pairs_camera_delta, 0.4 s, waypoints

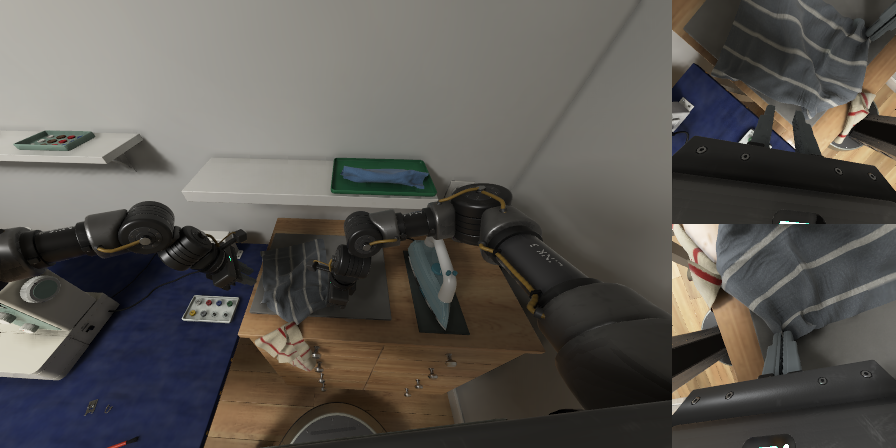R -19 226 667, -27 67 69, 6 -71 70, 2. L -248 151 645, 34 48 81, 45 68 -59, 26. Base. Head -5 45. Camera 1524, 0 -71 -71

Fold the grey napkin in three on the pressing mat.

R: position x=+0 y=+0 z=+0 grip=+1 | L: position x=-8 y=-42 z=+18 rotation rx=+2.0 ry=+8.8 rz=+10.1 | base forward=+0 left=+0 turn_left=+0.0
